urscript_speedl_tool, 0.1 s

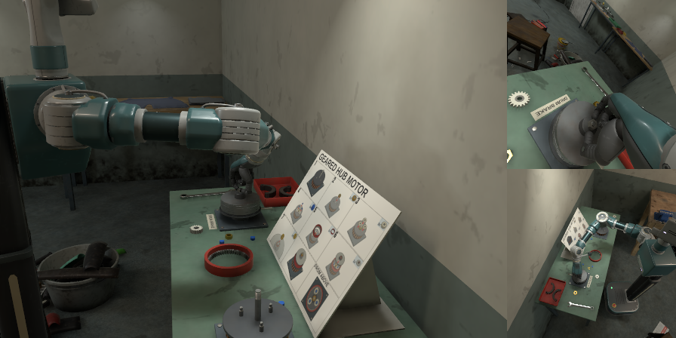R -36 493 1237, 1 100 -1, -55 1 84, 14, tips 18 26 107, 17 67 108, 6 43 74, -10 40 66, -21 39 60. Base. Camera 585, 0 32 95, 100 -1 0

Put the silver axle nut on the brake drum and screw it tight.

speedl(in_tool([0.004, 0.004, 0.001, -0.01, -0.01, -2.11]), a=5)
rq_move(217)
set_thumb([0.000, 0.000, 0.000])
set_index([0.000, 0.000, 0.000])
set_middle([0.000, 0.000, 0.000])
set_ring([0.000, 0.000, 0.000])
set_little([0.000, 0.000, 0.000])
set_base([0.000, 0.000, 0.00])
